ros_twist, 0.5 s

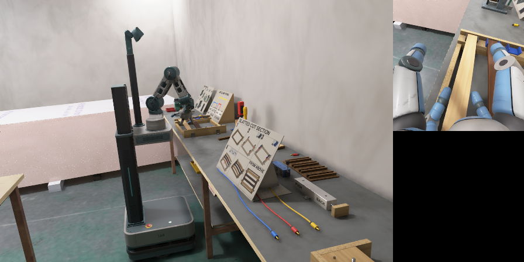R 300 300 90, -13 77 -63, 86 -23 -46, 125, tips 0 -93 157, 93 0 158, 0 51 157, -35 0 157. Base. Camera -42 -2009 597, 19 95 -25, 98 -21 -7

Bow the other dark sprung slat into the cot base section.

twist: {linear: {x: 0.060, y: -0.075, z: 0.102}, angular: {x: 0.01, y: 0.00, z: -0.42}}
gripper: {position: 0.126}
thumb: {thumb_x: 0.000, thumb_y: 0.000, thumb_z: 0.000}
index: {index_x: 0.000, index_y: 0.000, index_z: 0.000}
middle: {middle_x: 0.000, middle_y: 0.000, middle_z: 0.000}
ring: {ring_x: 0.000, ring_y: 0.000, ring_z: 0.000}
cmd_vel: {linear: {x: 0.000, y: 0.000}, angular: {z: 0.000}}
